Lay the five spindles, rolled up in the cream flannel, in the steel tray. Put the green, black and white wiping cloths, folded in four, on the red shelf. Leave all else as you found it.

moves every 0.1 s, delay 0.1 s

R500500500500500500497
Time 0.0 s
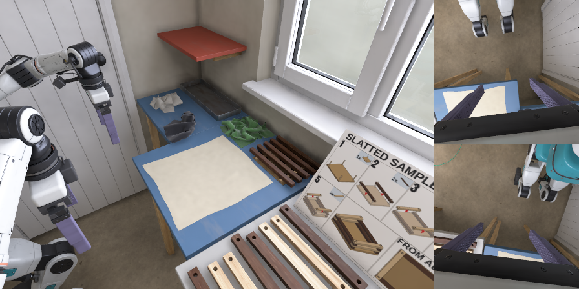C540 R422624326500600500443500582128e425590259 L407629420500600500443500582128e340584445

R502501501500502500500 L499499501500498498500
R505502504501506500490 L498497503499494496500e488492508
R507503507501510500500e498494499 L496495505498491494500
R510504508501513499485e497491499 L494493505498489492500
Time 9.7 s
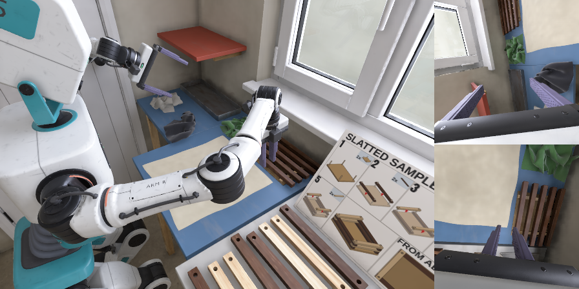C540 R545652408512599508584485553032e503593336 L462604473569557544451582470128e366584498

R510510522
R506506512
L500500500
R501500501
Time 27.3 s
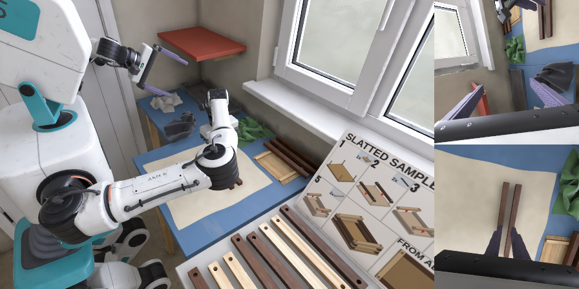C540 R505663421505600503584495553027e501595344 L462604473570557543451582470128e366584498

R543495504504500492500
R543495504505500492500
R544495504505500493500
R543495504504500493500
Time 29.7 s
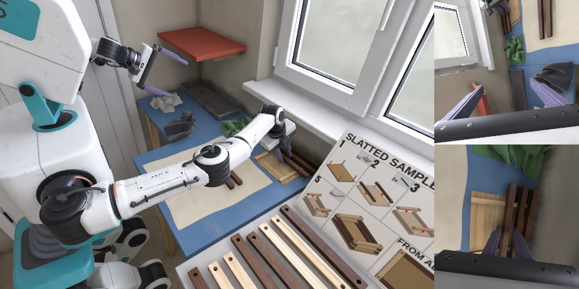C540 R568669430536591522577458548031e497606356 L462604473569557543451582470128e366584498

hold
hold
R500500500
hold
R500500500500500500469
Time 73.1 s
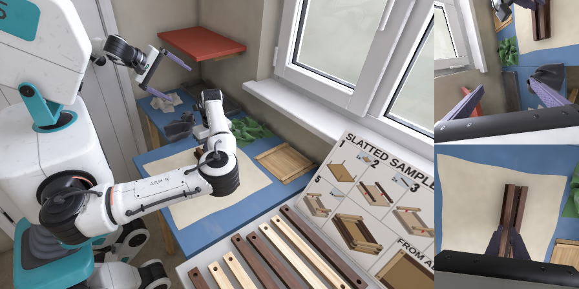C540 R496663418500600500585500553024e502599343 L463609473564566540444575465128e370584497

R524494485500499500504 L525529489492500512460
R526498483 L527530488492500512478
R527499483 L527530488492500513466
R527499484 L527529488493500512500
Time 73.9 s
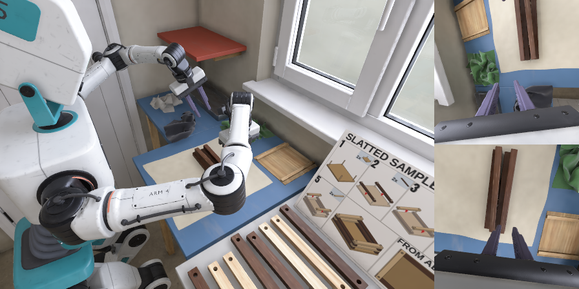C540 R519658404500600500584500554031e504598331 L487636463529594519421534450033e402588488

R526503495 L525531493493500510500
R524506504 L523533499494500510500
R522509511500500499504 L522534502494501509500
R522510514 L521534503494501509500
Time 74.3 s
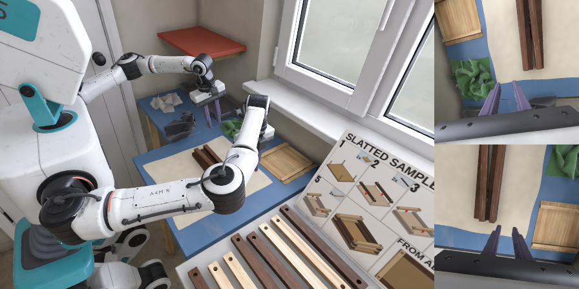C540 R530660403499600500584500554031e504599332 L498650461512599508416515447032e417594479

R522509513 L520533504495500508500
R517507510 L516525503497500506500
R511505507500501499497 L511516503498500504500
R506502504 L505507502
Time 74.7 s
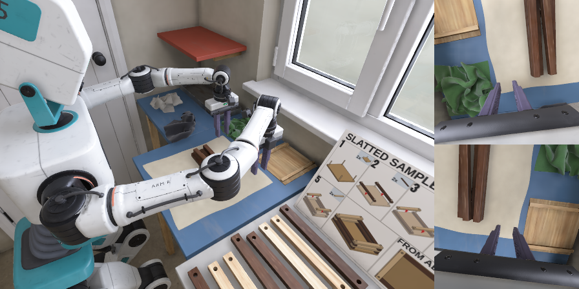C540 R538664408500600500584500554035e502601342 L505663462500600500415500447032e429601466

L502502501
R500500500
R500500500500500500500
hold
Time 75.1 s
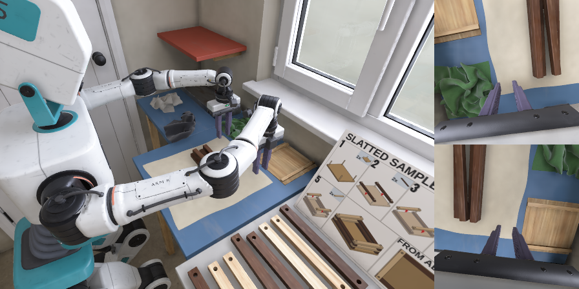C540 R539664409500600500585500553032e502602344 L506664462500600500415500447032e431602462

hold
hold
L500500500
hold
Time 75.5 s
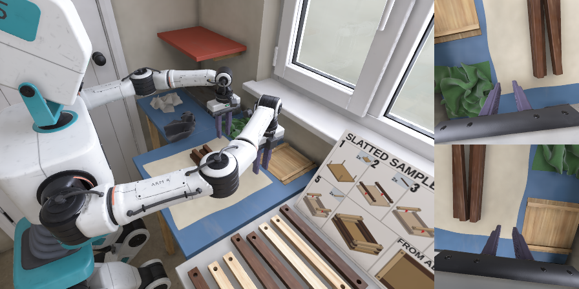C540 R539664409500600500585500553032e502602344 L506664462500600500415500447032e431602462

hold
hold
hold
hold
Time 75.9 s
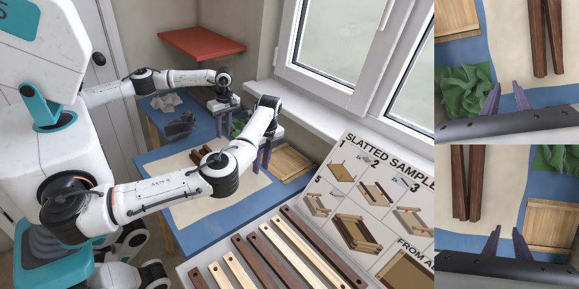C540 R539664409500600500585500553032e502602344 L506664462500600500415500447032e431602462

hold
hold
hold
hold
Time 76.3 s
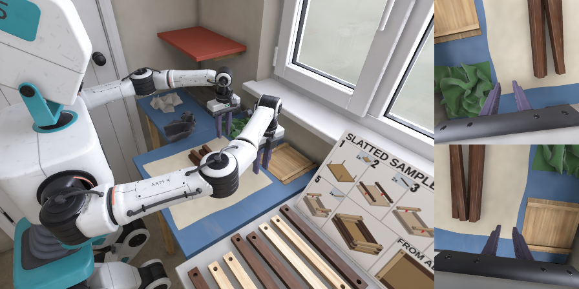C540 R539664409500600500585500553032e502602344 L506664462500600500415500447032e431602462

hold
hold
hold
hold
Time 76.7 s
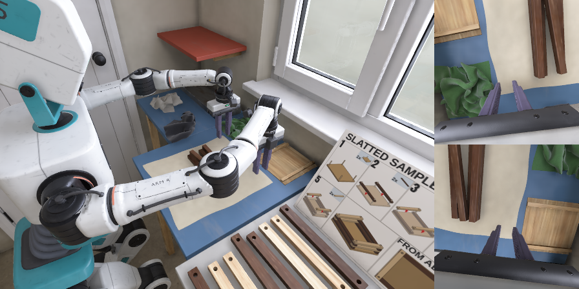C540 R539664409500600500585500553032e502602344 L506664462500600500415500447032e431602462

hold
hold
hold
hold
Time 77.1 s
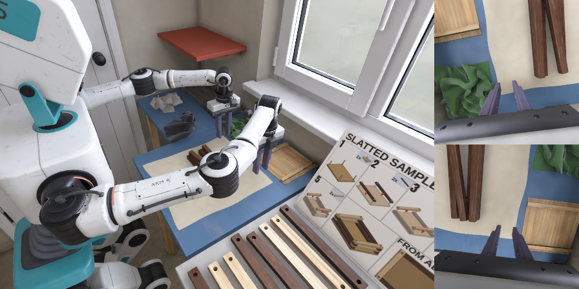C540 R539664409500600500585500553032e502602344 L506664462500600500415500447032e431602462

hold
hold
hold
hold
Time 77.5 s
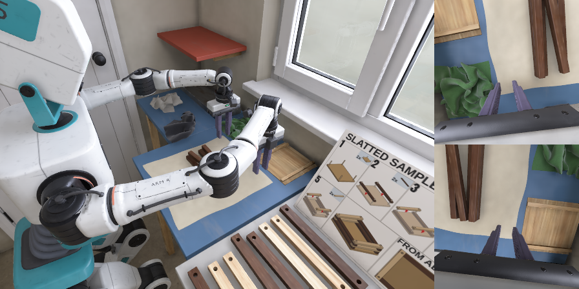C540 R539664409500600500585500553032e502602344 L506664462500600500415500447032e431602462

hold
hold
hold
hold
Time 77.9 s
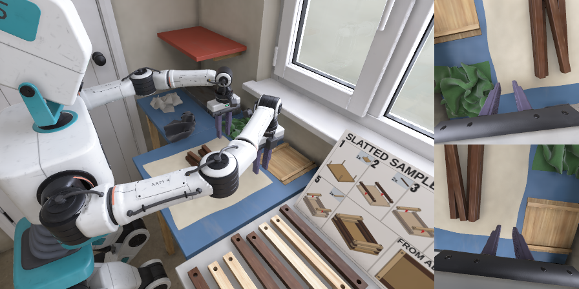C540 R539664409500600500585500553032e502602344 L506664462500600500415500447032e431602462

hold
hold
hold
hold
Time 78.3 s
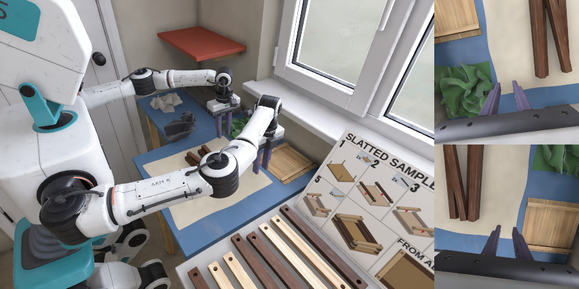C540 R539664409500600500585500553032e502602344 L506664462500600500415500447032e431602462

hold
hold
hold
hold
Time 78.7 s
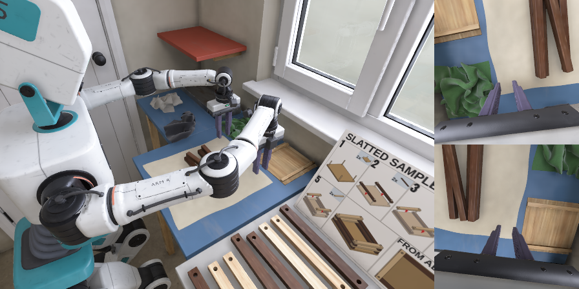C540 R539664409500600500585500553032e502602344 L506664462500600500415500447032e431602462

hold
hold
hold
hold
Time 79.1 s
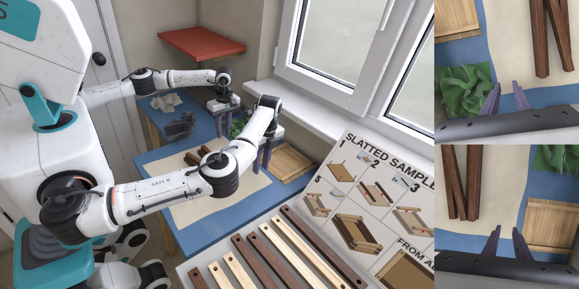C540 R539664409500600500585500553032e502602344 L506664462500600500415500447032e431602462

hold
hold
hold
hold
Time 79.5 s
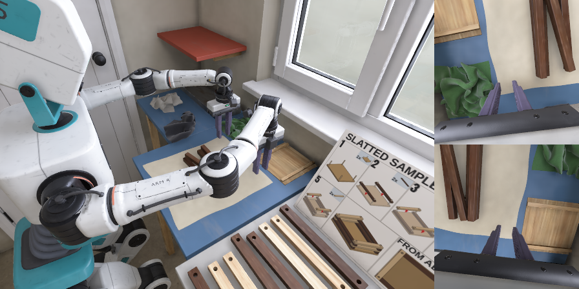C540 R539664409500600500585500553032e502602344 L506664462500600500415500447032e431602462

hold
hold
hold
hold
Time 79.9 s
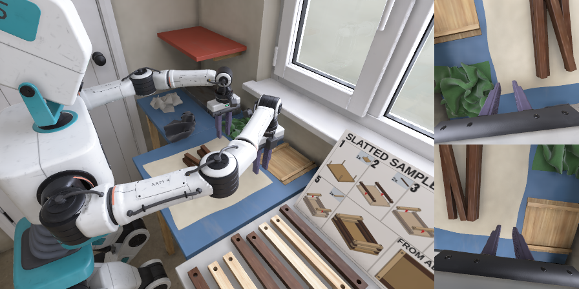C540 R539664409500600500585500553032e502602344 L506664462500600500415500447032e431602462

hold
hold
hold
hold
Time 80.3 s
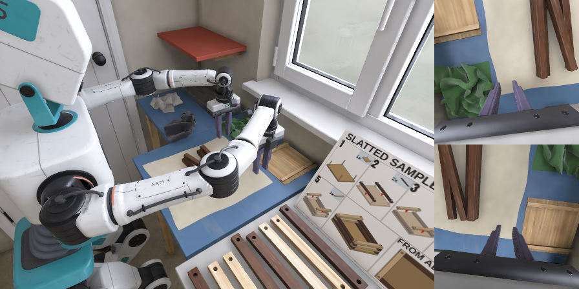C540 R539664409500600500585500553032e502602344 L506664462500600500415500447032e431602462

hold
hold
hold
hold
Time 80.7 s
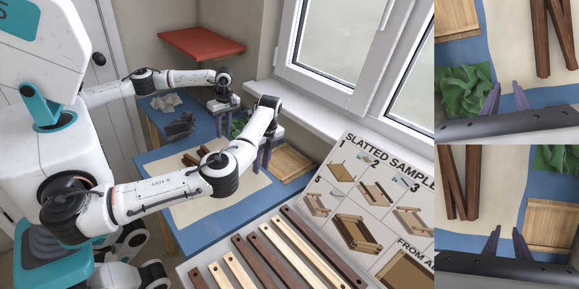C540 R539664409500600500585500553032e502602344 L506664462500600500415500447032e431602462

hold
hold
hold
hold
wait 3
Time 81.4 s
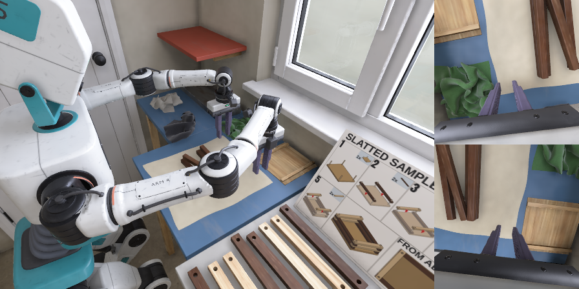C540 R539664409500600500585500553032e502602344 L506664462500600500415500447032e431602462

hold
hold
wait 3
R499500499500500500521
R493497498500504500500
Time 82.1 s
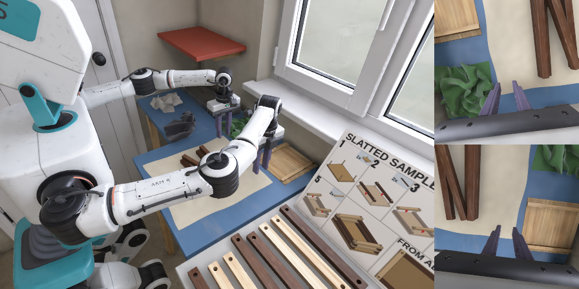C540 R539664409500600500585500553032e502602344 L506664462500600500415500447032e431602462

R486494496500510500540
R479492494500514500540
R474491493500517500540
R471490492500519501540
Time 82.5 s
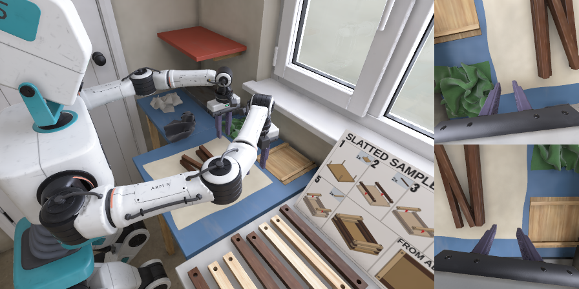C540 R534662407501600500591499542055e503601339 L506664462500600500415500447032e431602462

R471490492500519501540
R471493493500519501534
R469497494500519501500
R469499495500518501500e500494488
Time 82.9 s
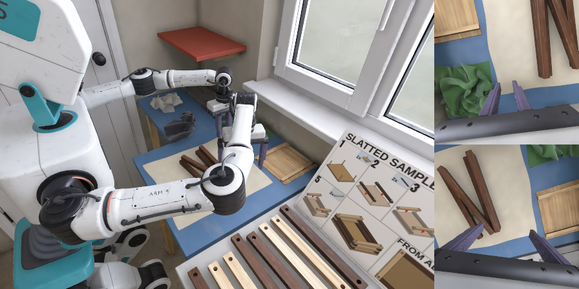C540 R519658404501600500599499511128e504599331 L506664462500600500415500447032e431602462

R469500495500518501500e500494491
R469500495500519501500
R468500495500519501500
R468500495500519500500
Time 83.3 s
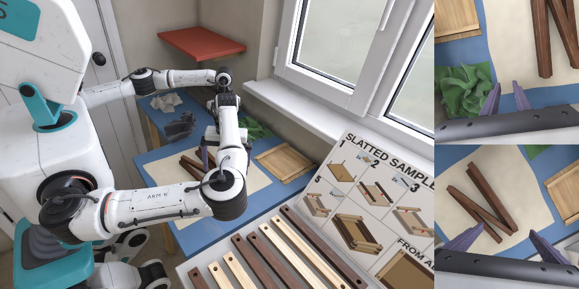C540 R507658402500600500599500486128e504597327 L506664462500600500415500447032e431602462

R468500496499519500500
R469500496499518501500
R469500495500518501500
R469500495500519501500
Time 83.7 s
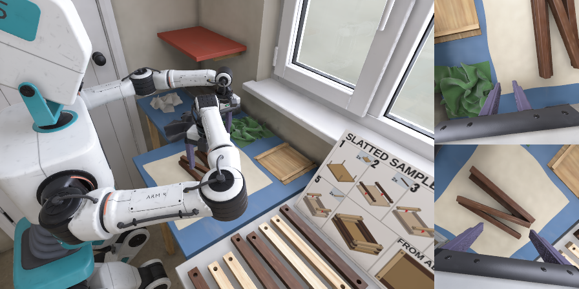C540 R492658399500600500590500456128e504596326 L506664462500600500415500447032e431602462

R468500495500519500500
R468500495500518500500
R468501495500518501500
R465505495500519501500
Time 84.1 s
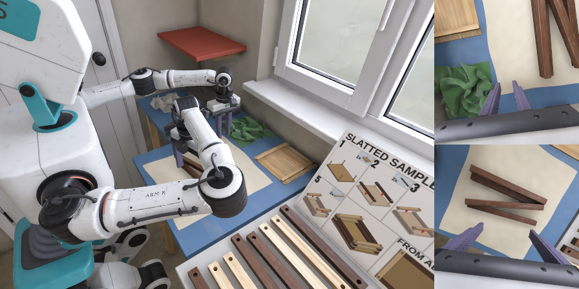C540 R478658397501600500574500433128e504594326 L506664462500600500415500447032e431602462

R463511495500518500500
R468522495500514500500
R475530496500510501500e500508511
R486529498
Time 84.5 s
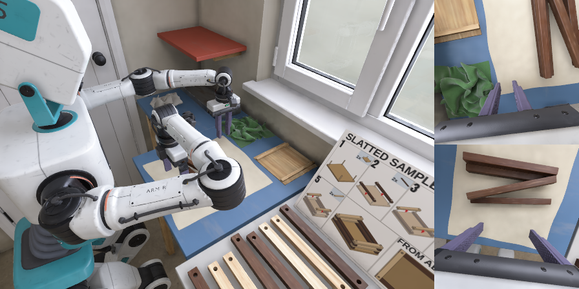C540 R463665394501600500556500417128e504594331 L506664462500600500415500447032e431602462

R495522499
R499512500
R500504500500500500500
hold
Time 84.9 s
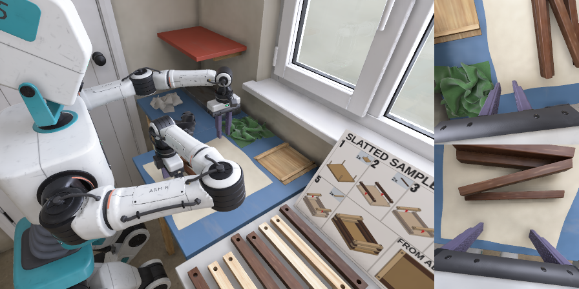C540 R461673394500600500554500416128e504598333 L506664462500600500415500447032e431602462

hold
R504499502
R508499505
R511500507
R513501508
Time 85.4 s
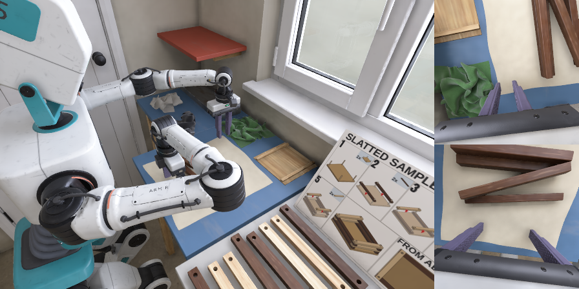C540 R463673395500600500554500416128e504598333 L506664462500600500415500447032e431602462

R514500508
R514500508
R514500509
R514500509
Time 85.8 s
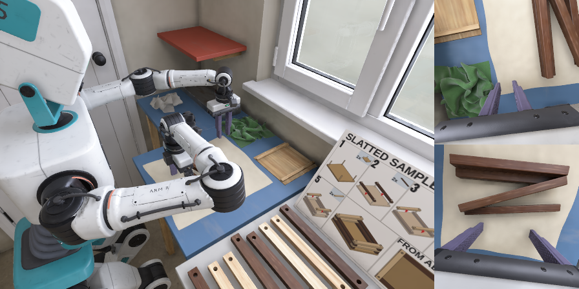C540 R468673399500600500554500416128e504599333 L506664462500600500415500447032e431602462

R514500509
R514500509
R514500508500501500500
R514500508
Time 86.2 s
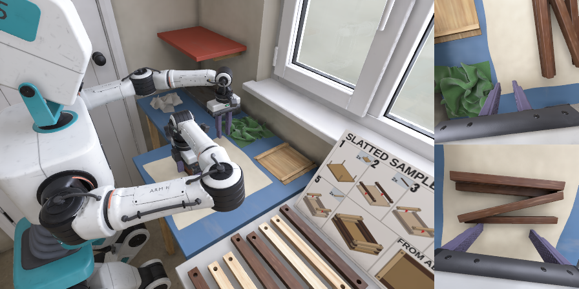C540 R474673402500600500554500416128e504599334 L506664462500600500415500447032e431602462

R514500509
R514500509
R514500509
R514500509
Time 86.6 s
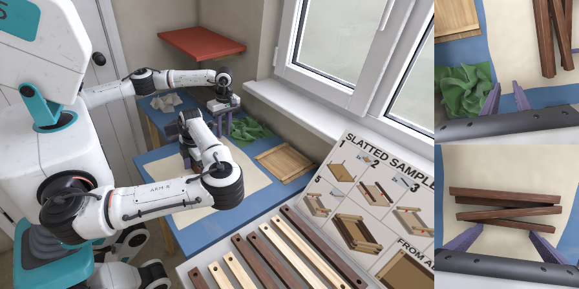C540 R480673406500600500553500415128e504600335 L506664462500600500415500447032e431602462

R514500508
R513500508
R511500506
R507500504
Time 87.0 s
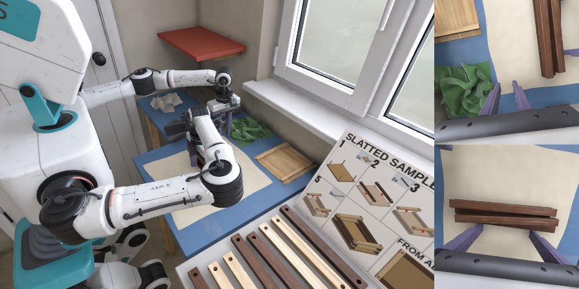C540 R487673410500600500553500415128e503600337 L506664462500600500415500447032e431602462

R504500502
R501500501
hold
hold
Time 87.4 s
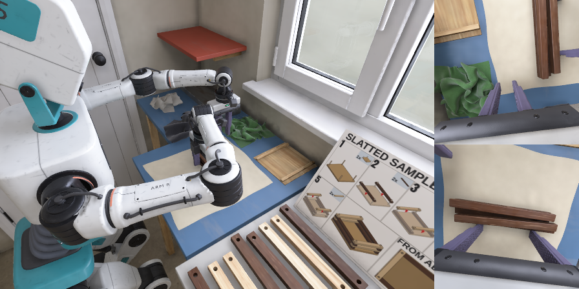C540 R488673411500600500553500415128e503601338 L506664462500600500415500447032e431602462

hold
R500498500
R499496500
R499494500
R499493500
